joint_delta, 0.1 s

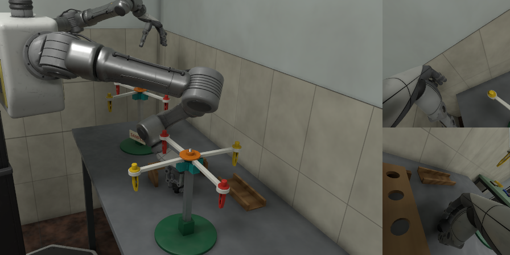R joints 65 57 -103 118 -139 90 -27, 430 -316 26, 0 0 -100, 45 -89 0, 30, tips 14 25 134, 26 72 136, 7 71 135, -11 43 71. L joints 68 62 -44 119 62 -93 64, 659 231 432, 0 0 -100, -100 0 0, 104, tips 9 10 133, 25 -112 135, 7 -113 135, -11 -113 131. Torso joints 767. Base. Camera -200 -1175 705, 57 72 -39, 80 -60 5

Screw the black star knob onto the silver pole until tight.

R511512504517510507497496t500504499i499497499m500499499r500500500 L500500500501500500500500 B500500500
